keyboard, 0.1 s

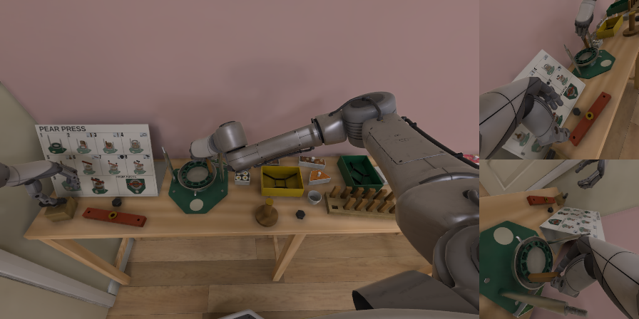R -124 592 535, 3 86 51, -100 5 -2, 0, tips 16 37 134, 18 58 135, 7 48 68, -11 47 60. L -529 541 348, 0 100 0, -49 0 -87, 48, tips 13 -18 134, 24 -83 136, 6 -83 135, -11 -84 131. Base. Head -15 48. Camera 1598, 0 75 67, 100 0 0

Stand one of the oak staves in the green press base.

R> x1
